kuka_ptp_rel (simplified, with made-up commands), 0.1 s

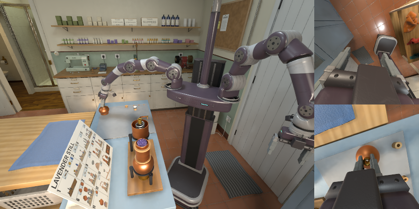R joints 73 73 13 42 8 35 -23, 259 -768 978, 17 -25 -95, -83 -56 0, 22. L joints 45 16 35 91 0 37 -45, 331 455 1116, 0 0 -100, 0 -100 0, 94. Torso joints 887. Base. Camera 966 200 1585, -76 -44 -48, -50 86 1

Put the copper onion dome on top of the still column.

R: PTP_REL {A1 -2.06, A2 -3.79, A3 1.93, A4 3.52, A5 -0.14, A6 -1.53, A7 0.19}
R: GRIP(0.0)
L: PTP_REL {A1 -0.03, A2 -0.07, A3 0.02, A4 0.07, A5 -0.01, A6 -0.03, A7 0.04}
